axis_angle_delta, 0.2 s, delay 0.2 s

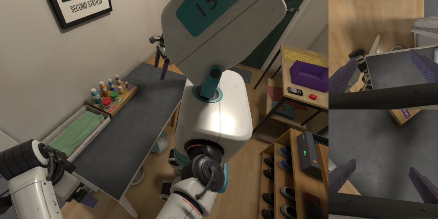R 332 -385 177, 15 9 -98, 53 -85 0, 126. L 413 343 179, 0 0 -100, 97 -23 0, 126. Base. Camera 137 394 728, 12 -65 -75, -97 -24 5

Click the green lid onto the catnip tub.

right position: -2.4 -3.4 0.0; rotation: 0.03 0.75 0.66 0.1
left position: 0.0 0.0 0.0
base: 0.0 0.0 0.0
